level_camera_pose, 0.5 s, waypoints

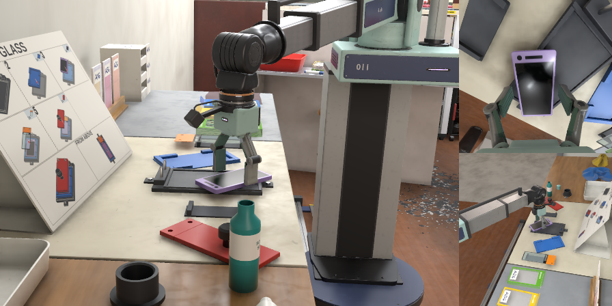R 18 355 1016, 0 100 0, -63 0 78, 81. Camera 381, 1 29 96, 100 -2 0
R505589504500600500437500578081

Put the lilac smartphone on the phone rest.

R505589504500600500438500578059
